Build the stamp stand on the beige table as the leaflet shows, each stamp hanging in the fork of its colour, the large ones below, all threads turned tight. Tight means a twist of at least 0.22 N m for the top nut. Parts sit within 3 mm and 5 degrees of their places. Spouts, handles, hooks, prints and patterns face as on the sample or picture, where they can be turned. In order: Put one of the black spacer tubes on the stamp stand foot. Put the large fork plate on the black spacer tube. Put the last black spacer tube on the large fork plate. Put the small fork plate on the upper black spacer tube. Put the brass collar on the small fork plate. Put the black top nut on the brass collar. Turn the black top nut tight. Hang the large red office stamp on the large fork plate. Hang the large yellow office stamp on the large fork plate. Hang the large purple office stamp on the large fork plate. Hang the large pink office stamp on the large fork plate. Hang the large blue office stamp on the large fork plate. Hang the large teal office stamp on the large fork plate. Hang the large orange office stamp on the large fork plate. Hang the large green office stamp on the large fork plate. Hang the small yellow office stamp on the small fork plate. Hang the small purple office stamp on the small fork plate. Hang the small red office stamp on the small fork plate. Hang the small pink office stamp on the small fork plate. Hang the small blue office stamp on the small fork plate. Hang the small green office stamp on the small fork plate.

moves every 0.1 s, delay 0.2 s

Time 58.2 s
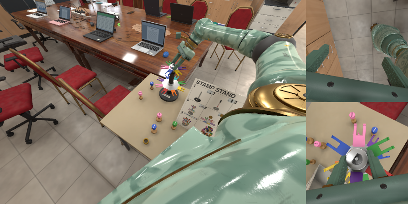C553 R529598388448585491483500599041e592543329 L379530178499600500581501559110e403500243 E463553

R501511500
R501506500
R501502500
hold
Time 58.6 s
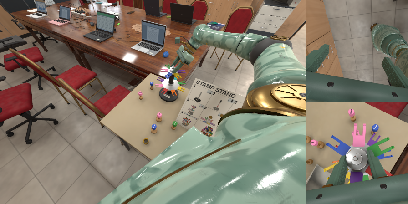C553 R529604388447585491483500599041e591545329 L379530178499600500581501559110e403500242 E463553

hold
R500500500500499500514
hold
hold
hold
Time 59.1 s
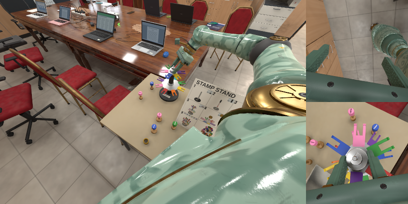C553 R529604388447585491483500599041e591545329 L379530178499600500581501559110e403500243 E463553

R501497500
R504494500
R507488501
R511481501
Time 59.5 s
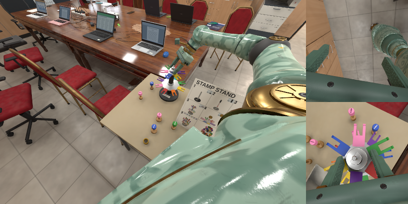C553 R529604388448585490483500598055e591545329 L379530178499600500581501559110e403500243 E463553

R509475496
R502471487
R493472476500499499500
R484477466501497499500
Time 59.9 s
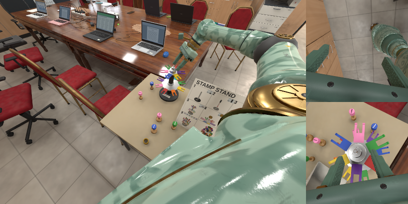C553 R533597388447585491483500598055e593542327 L379530178499600500581501559110e403500242 E463553

R479491459502493498500
R477509456503488497500
R477524456503484496500
R478532455504482495500
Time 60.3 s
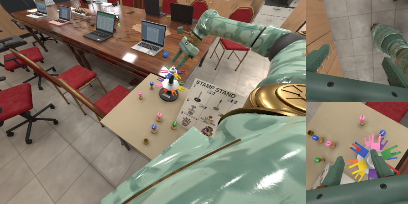C553 R527588375450586490478498598055e600539323 L379530178499600500581501559110e403500243 E463553

R478534455504481495500
R478534455503481496500
R478533455503481496500e488507510
R478533455503480496500
